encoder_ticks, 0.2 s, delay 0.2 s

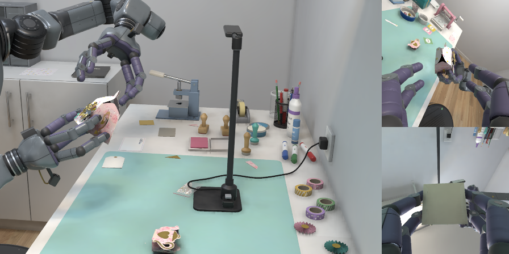R joints 40 38 -70 110 33 23 -77, 598 160 233, 28 88 37, -94 33 -8, 75, tips 22 -50 176, 22 45 176, -22 42 176, -22 -45 176. L joints 53 108 -49 126 -43 43 -92, 537 235 304, 52 -63 -58, -31 -77 56, 102, tips 22 61 176, 22 -60 176, -22 -60 176, -22 60 176. Torso joints 499. Camera 1617 -418 623, -72 62 -32, 65 76 3
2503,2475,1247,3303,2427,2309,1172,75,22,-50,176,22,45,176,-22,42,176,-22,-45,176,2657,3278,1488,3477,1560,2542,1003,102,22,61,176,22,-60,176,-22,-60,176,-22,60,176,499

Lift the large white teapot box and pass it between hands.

2502,2468,1241,3297,2439,2341,1153,61,22,-46,175,22,38,175,-22,35,175,-22,-38,175,2669,3278,1452,3485,1582,2509,970,102,22,60,176,22,-61,176,-22,-61,176,-22,61,176,499
